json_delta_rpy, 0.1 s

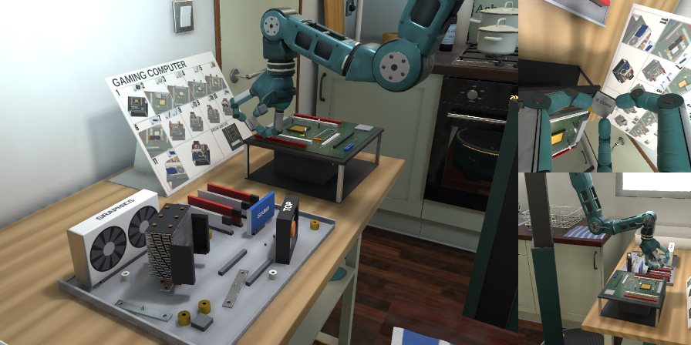R 446 -269 158, 44 -42 -79, 56 -56 61, 37, tips 0 -28 136, 23 13 137, -23 13 137. Base. Camera 431 759 488, 0 -91 -41, -100 0 0

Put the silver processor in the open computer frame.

{"arm": {"position": {"x": 2.7, "y": -15.6, "z": 0.2}, "rotation": {"roll": 4.0, "pitch": -1.7, "yaw": -7.3}, "grip": 0.15}}
